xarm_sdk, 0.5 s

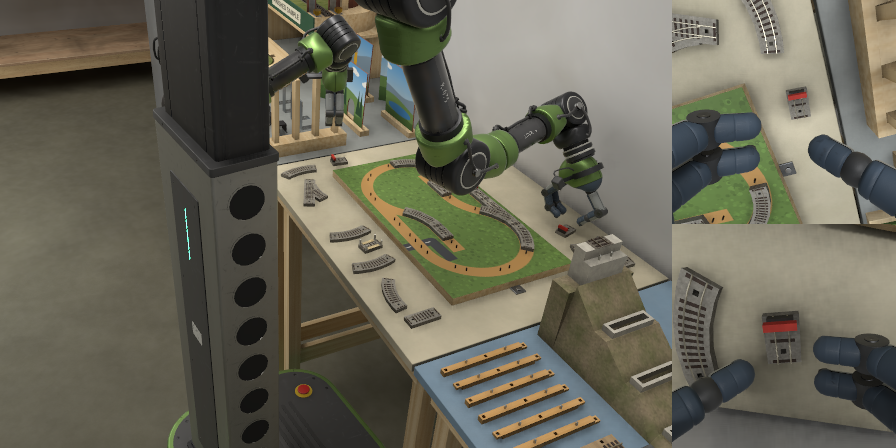R 599 -223 880, 0 -3 -100, -13 99 -3, 35, tips 0 -26 129, 12 26 131, -12 26 131. L 300 270 974, 0 0 -100, 50 87 0, 28, tips 0 23 130, 12 -22 131, -12 -22 131. Base. Camera -514 -960 1663, 47 69 -55, 84 -54 4
right.set_servo_cartesian([598.7, -223.2, 880.4, -178.4, -0.1, -172.4])
right.set_gripper_position(235)
right.move_thumb(0.0, -26.4, 129.5)
right.move_index(11.5, 25.5, 131.1)
right.move_middle(-11.5, 25.5, 131.1)
left.set_servo_cartesian([299.9, 270.4, 974.3, 180.0, 0.0, 150.0])
left.set_gripper_position(189)
left.move_thumb(0.0, 23.3, 129.8)
left.move_index(11.5, -21.8, 130.9)
left.move_middle(-11.5, -21.8, 131.1)
base.move(0.0, 0.0, 0.0)

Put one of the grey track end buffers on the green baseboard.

right.set_servo_cartesian([597.5, -222.9, 856.7, -178.9, -0.1, -172.4])
right.set_gripper_position(237)
right.move_thumb(0.0, -26.7, 129.4)
right.move_index(11.5, 26.0, 131.0)
right.move_middle(-11.5, 26.0, 131.0)
left.set_servo_cartesian([299.8, 270.4, 974.4, 179.9, 0.1, 150.0])
left.set_gripper_position(190)
left.move_thumb(0.0, 23.4, 129.7)
left.move_index(11.5, -21.9, 130.9)
left.move_middle(-11.5, -21.9, 131.0)
base.move(0.1, 0.1, 0.0)
